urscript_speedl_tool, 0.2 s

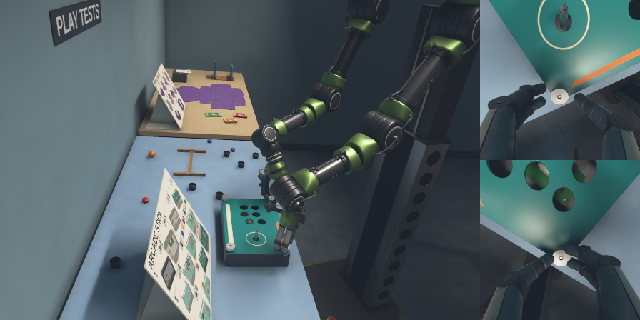R 184 744 1153, 0 100 1, -72 -1 70, 16, tips 0 -17 144, 12 15 146, -12 17 146. L 206 740 885, 0 100 -2, 50 1 87, 42, tips 0 30 146, 12 -29 147, -12 -29 147. Base. Camera 820, 4 46 89, 100 -8 0

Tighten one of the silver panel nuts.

speedl(in_tool([0.002, 0.000, 0.000, 0.01, -0.01, 1.92]), a=5) # right
rq_move(252) # right
set_thumb([0.000, 0.000, 0.000]) # right
set_index([0.000, 0.000, 0.000]) # right
set_middle([0.000, 0.000, 0.000]) # right
speedl(in_tool([0.000, 0.004, -0.005, -0.03, 0.01, -2.04]), a=5) # left
rq_move(170) # left
set_thumb([0.000, 0.000, 0.000]) # left
set_index([0.000, 0.000, 0.000]) # left
set_middle([0.000, 0.000, 0.000]) # left
set_base([0.000, 0.000, 0.00])
